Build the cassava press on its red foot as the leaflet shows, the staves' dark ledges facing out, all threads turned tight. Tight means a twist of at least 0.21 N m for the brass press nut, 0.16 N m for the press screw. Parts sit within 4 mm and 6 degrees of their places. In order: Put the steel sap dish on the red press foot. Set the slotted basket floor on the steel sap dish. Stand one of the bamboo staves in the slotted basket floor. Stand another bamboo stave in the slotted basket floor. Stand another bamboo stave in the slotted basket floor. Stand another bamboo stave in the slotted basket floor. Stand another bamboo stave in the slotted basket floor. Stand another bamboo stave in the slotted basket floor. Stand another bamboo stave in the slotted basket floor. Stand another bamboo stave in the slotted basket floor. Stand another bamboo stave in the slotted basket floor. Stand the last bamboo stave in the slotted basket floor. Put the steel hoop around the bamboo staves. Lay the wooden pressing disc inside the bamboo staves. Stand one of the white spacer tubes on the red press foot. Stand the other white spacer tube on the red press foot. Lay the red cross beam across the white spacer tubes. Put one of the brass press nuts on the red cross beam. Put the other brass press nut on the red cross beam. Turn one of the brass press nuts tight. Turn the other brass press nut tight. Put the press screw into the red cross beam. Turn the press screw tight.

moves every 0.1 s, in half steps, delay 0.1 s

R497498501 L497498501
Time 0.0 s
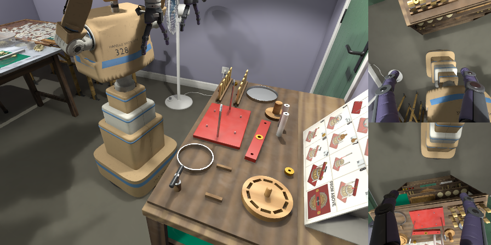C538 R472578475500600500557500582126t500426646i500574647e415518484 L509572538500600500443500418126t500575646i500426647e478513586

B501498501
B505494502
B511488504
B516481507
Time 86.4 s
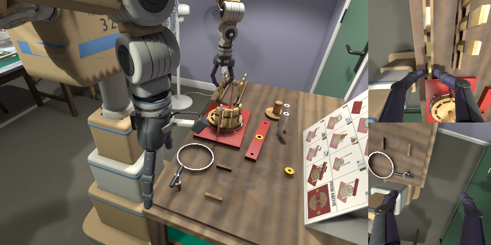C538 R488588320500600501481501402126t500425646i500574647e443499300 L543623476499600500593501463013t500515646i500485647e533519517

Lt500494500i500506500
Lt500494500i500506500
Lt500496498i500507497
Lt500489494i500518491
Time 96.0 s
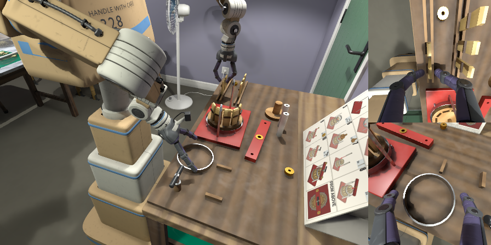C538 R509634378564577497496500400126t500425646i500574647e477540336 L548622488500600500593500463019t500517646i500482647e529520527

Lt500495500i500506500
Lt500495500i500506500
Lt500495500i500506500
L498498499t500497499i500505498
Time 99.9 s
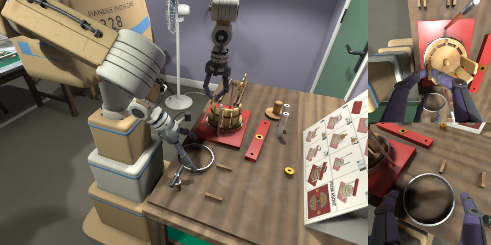C538 R509634378564577497496500400126t500425646i500574647e477540336 L530612431498600502593503462002t500509645i500491646e535518477

L497508501
L497508501
L497508501
L497506501
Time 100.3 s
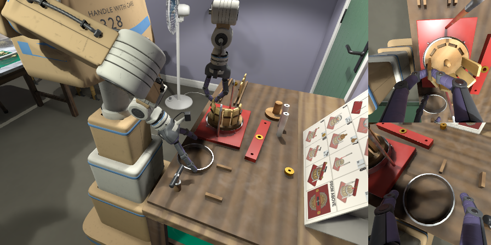C538 R509634378564577497496500400126t500425646i500574647e477540336 L530614431497600502593503462002t500509645i500491646e535519477

L497506501
L497508501
L497506501
L497498501
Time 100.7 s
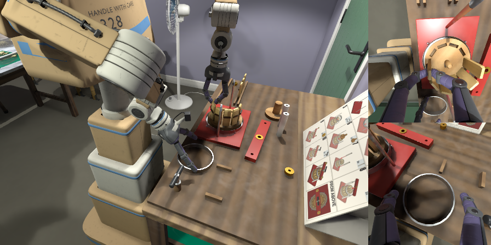C538 R509634378564577497496500400126t500425646i500574647e477540336 L530616431498600502593503462002t500509645i500491646e534521477

hold
L497498501
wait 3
Lt500483491i500526486
Lt500492496i500513494
Lt500501500i500500501
Lt500502500i500498500
Lt500504500i500496500
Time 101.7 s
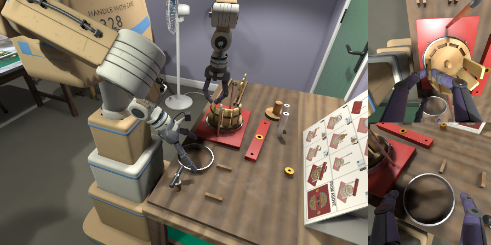C538 R509634378564577497496500400126t500425646i500574647e477540336 L530616431498600502593503462003t500510646i500490647e534521477

Lt500507500i500493499
Lt500507500i500493499
Lt500504500i500495500
Li500498500
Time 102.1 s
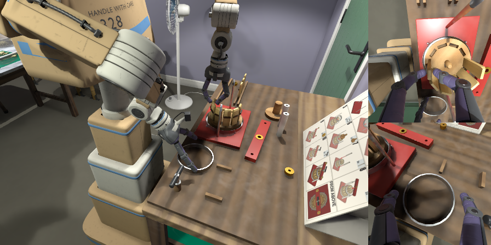C538 R509634378564577497496500400126t500425646i500574647e477540336 L530616431498600502593503462016t500517646i500484646e534521477

L497486501
L497470501
L502440505e500452506
L506406511e498418514
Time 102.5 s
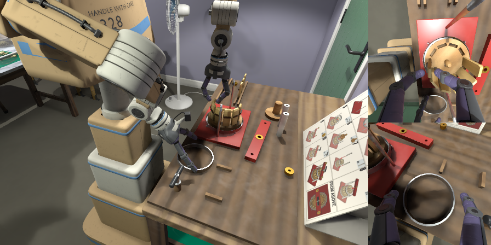C538 R509634378564577497496500400126t500425646i500574647e477540336 L530614431498600502593503462019t500518646i500482646e535519477

L523402533e496408535
L545420559500500500500e497426559
L562454582
L570490592500502500500t500501500
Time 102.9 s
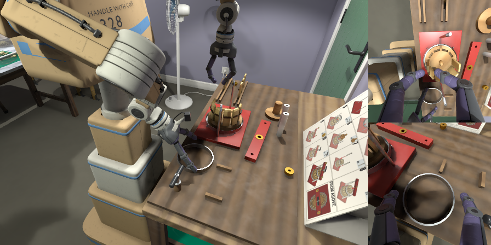C538 R509634378564577497496500400126t500425646i500574647e477540336 L535595438498600501593502462019t500518646i500482646e534502486

L573516595
L570526592501500498500
L567532588
L567538588499500497500
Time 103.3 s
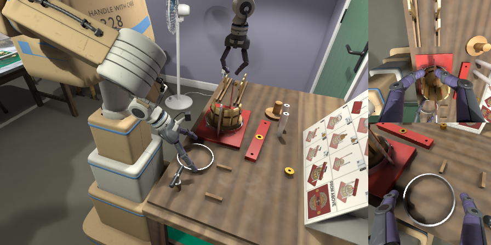C538 R509634378564577497496500400126t500425646i500574647e477540336 L552597459498600501592502461020t500519646i500482646e535503503

L560550581
L554568574
L536566549
L514550519
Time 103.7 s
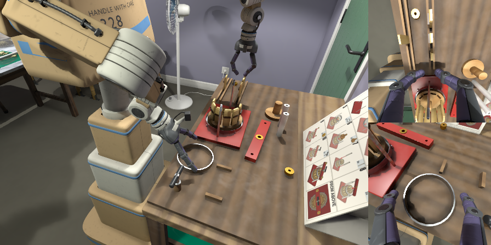C538 R509634378564577497496500400126t500425646i500574647e477540336 L566609477498600500592502461020t500519646i500482646e534511511

L499528502
L495510496
L496498498
hold
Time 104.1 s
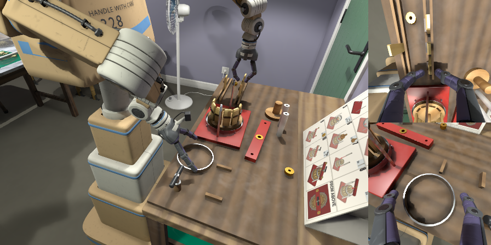C538 R509634378564577497496500400126t500425646i500574647e477540336 L568617480499600500592501461020t500519646i500482646e535516510

hold
hold
hold
L495496496
hold
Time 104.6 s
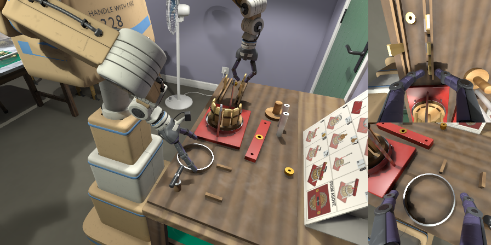C538 R509634378564577497496500400126t500425646i500574647e477540336 L568617480499600500592501462020t500519646i500482646e535516510

hold
L496498498
L496510498
L496522498499502497500
L498522499
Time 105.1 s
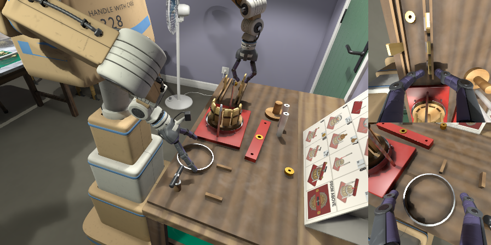C538 R509634378564577497496500400126t500425646i500574647e477540336 L568618479499600500592501461020t500519646i500482646e535516510

L498516499t500496500i500504500
L496506498
Lt500496500
Lt500496500i500504500
